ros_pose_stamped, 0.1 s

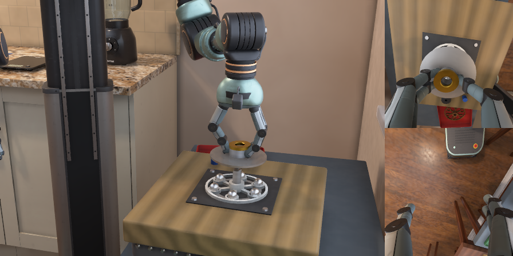R 479 -197 206, 0 0 -100, 0 100 0, 126, tips 0 -75 146, 12 74 147, -12 74 147. L 508 345 197, 0 0 -100, -37 -93 0, 27, tips 0 22 145, 12 -22 146, -12 -22 146. Base. Camera 1406 94 561, -93 16 -33, 17 99 1
right_pose: {position: {x: 0.4787, y: -0.1968, z: 0.2058}, orientation: {x: 0.000, y: -1.000, z: 0.001, w: 0.001}}
right_gripper: {position: 0.1261}
right_thumb: {thumb_x: 0.0000, thumb_y: -0.0749, thumb_z: 0.1456}
right_index: {index_x: 0.0115, index_y: 0.0736, index_z: 0.1467}
right_middle: {middle_x: -0.0115, middle_y: 0.0736, middle_z: 0.1467}
left_pose: {position: {x: 0.5077, y: 0.3447, z: 0.1974}, orientation: {x: -0.982, y: 0.188, z: 0.000, w: 0.000}}
left_gripper: {position: 0.0275}
left_thumb: {thumb_x: 0.0000, thumb_y: 0.0223, thumb_z: 0.1446}
left_index: {index_x: 0.0115, index_y: -0.0222, index_z: 0.1461}
left_middle: {middle_x: -0.0115, middle_y: -0.0223, middle_z: 0.1462}
base: {forward: 0.0000, left: 0.0000, turn_left: 0.000}

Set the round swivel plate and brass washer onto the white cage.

right_pose: {position: {x: 0.4784, y: -0.1968, z: 0.2059}, orientation: {x: 0.000, y: -1.000, z: 0.000, w: 0.000}}
left_pose: {position: {x: 0.5077, y: 0.3446, z: 0.1932}, orientation: {x: -0.982, y: 0.188, z: 0.000, w: 0.000}}
left_gripper: {position: 0.0126}
left_thumb: {thumb_x: 0.0000, thumb_y: -0.0027, thumb_z: 0.1338}
left_index: {index_x: 0.0115, index_y: -0.0031, index_z: 0.1390}
left_middle: {middle_x: -0.0115, middle_y: -0.0031, middle_z: 0.1390}
